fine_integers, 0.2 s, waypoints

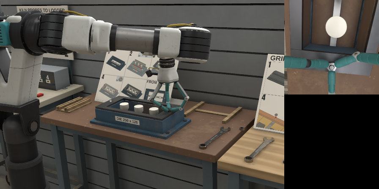R 463 -335 904, 0 -1 -100, 86 -50 0, 13, tips 0 -13 167, 11 7 167, -11 7 167. Base. Camera -872 -963 1467, 83 47 -30, 47 -88 -6
46302,-33451,90366,27204,15613,-56,1302,0,-1264,16707,1142,653,16698,-1112,663,16697,0,0,0

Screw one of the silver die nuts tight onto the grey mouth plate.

46336,-33477,90407,28629,12808,-85,959,0,936,15107,-1358,-747,14798,1388,-837,14797,2,7,3
